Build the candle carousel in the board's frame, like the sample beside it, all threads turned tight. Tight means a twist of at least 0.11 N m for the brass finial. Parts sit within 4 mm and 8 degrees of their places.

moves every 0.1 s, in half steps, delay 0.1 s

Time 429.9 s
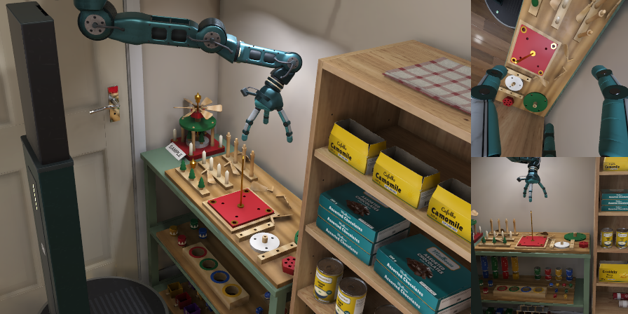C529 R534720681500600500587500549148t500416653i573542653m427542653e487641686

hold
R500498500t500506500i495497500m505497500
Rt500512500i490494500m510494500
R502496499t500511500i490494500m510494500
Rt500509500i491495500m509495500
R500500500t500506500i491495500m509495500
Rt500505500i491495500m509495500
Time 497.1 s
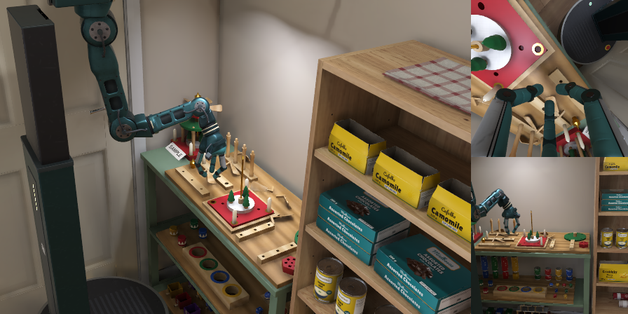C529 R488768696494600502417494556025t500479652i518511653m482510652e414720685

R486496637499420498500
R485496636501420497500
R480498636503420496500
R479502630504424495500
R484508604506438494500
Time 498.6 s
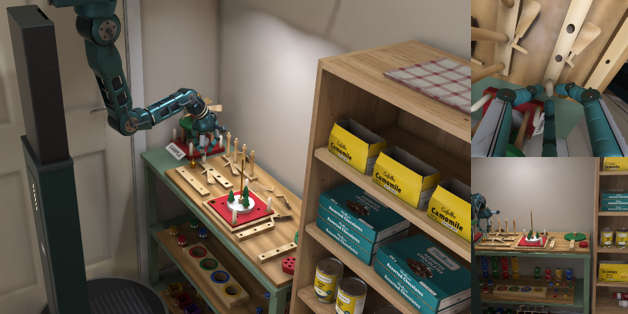C529 R480776744500600500408500462023t500480652i517510653m483510652e415719693

R500518500t500504500i495497500m504498500
Rt500504500i495497500m504498500
R498500501t500504500i495497500m504498500
Rt500504500i495497499m504498500
Rt500502499i495497497m504498498
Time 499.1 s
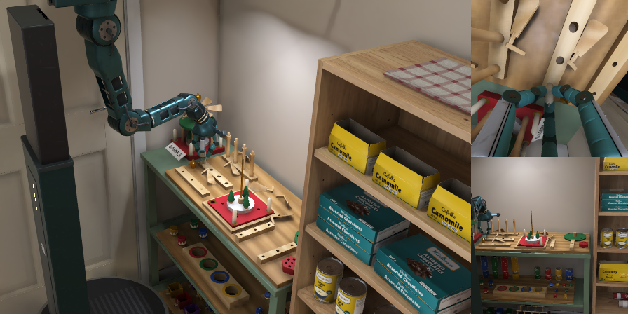C529 R480779744500600500408500462011t500486653i511506653m487507653e415719693

Rt500507496i490494493m510494494
R500498500t500512493i484491489m516491489
R500482500i484491490
R501464497500504500500
R503458485500518500500
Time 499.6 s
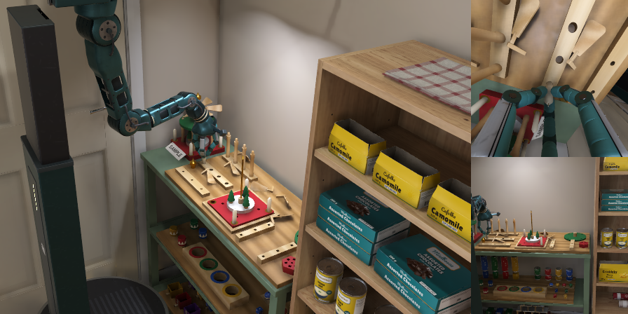C529 R480777744500600500407500462008t500487652i510506652m489506652e415719693

R504460466498536501500
R508472434498558501500
R510484406498574501500
R516492387498582501500
R519494383498582501500
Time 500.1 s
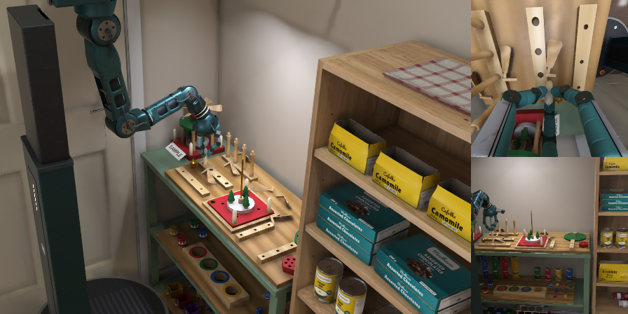C529 R482769728499600500400499507008t500487652i510506652m489506652e413720690

R521498379498584501500
R524500376498584501500
R524500371498584501500
R521502370497582499500
R517504377497578499500
